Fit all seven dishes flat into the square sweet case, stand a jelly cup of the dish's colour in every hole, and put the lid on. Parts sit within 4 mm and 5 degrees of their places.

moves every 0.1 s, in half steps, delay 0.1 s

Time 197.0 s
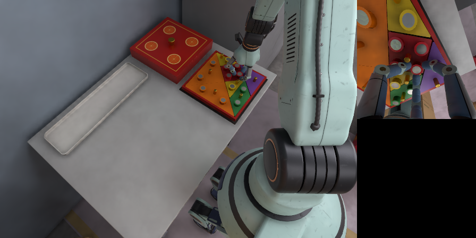C562 R562673395500600500597500477027t500479645i519511645m482510645e554535352

R491446506t500498501i501500501m498501501
R476430512t500494501i505503501m495503501
R451440526498498499500t500494501i505503501m495504501
R427460541498496499500i505503501m495503501
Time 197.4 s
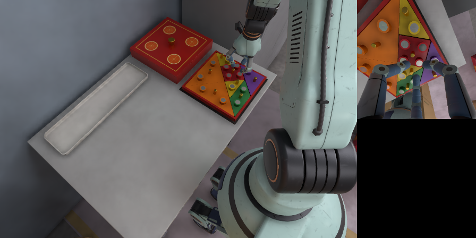C562 R559660397500600500597500477034t500475646i521512646m479512646e552528346

R415480551500494500500t500498500
R412494552499494502500
R412498552499494502500t500499500
R412500552502492501500
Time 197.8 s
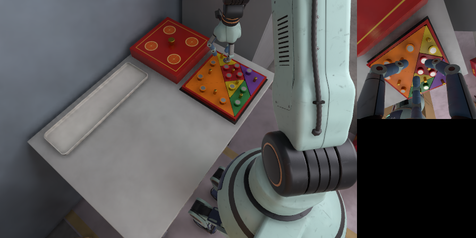C562 R540657408500600499598500481041t500472646i525514647m475514647e544530347

R413500550502492501500
R412500552502494501500
R412500552502494501500
R413500550499492502500
